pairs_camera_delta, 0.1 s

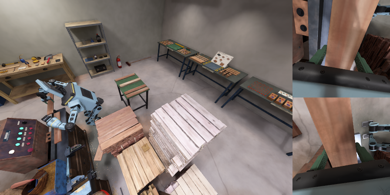R -1635 88 1665, -1 66 75, 84 -40 36, 76. L -1260 405 1384, -2 66 75, 85 -39 36, 76. Base. Camera 1490, 1 -67 -74

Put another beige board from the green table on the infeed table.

R: position x=+0 y=-1 z=-1 grip=-10 | L: position x=-1 y=+6 z=+1 grip=-10 | base forward=+0 left=+0 turn_left=+0.0
